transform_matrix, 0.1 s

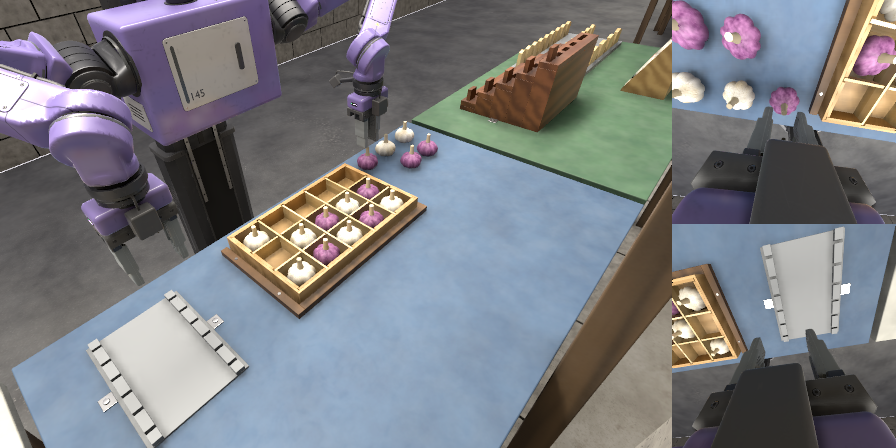R 453 -340 172, 0 0 -100, 1 -100 0, 60. L 350 244 82, 0 0 -100, 2 -100 0, 32. Base. Camera 933 -426 582, -55 51 -66, 71 70 -5
right matrix: 1.000 0.014 0.002 0.453 0.014 -1.000 -0.002 -0.340 0.002 0.002 -1.000 0.172; gripper: 0.060
left matrix: 1.000 0.017 -0.003 0.350 0.017 -1.000 0.000 0.244 -0.003 0.000 -1.000 0.082; gripper: 0.032
base: 0.000 0.000 0.000

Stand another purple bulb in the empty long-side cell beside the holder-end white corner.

right matrix: 1.000 0.015 0.003 0.452 0.015 -1.000 -0.002 -0.340 0.003 0.002 -1.000 0.173
left matrix: 1.000 0.017 -0.002 0.349 0.017 -1.000 0.000 0.244 -0.002 0.000 -1.000 0.078
